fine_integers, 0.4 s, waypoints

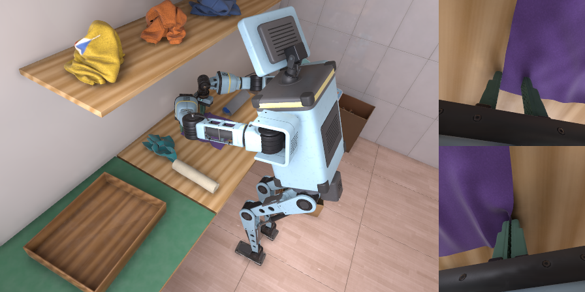R 599 -133 13, -3 0 -100, 99 13 -3, 2. L 582 68 14, -1 1 -100, -100 -7 1, 32. Base. Camera -139 1115 1149, 31 -65 -69, -85 -51 10
59929,-13281,1331,-20617,-23425,299,194,58180,6764,1352,22999,-21367,-287,3183,0,0,0

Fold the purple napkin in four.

59946,-13276,1234,-20605,-23414,317,400,57653,6693,1142,23013,-21377,-240,1490,-16,-13,-1
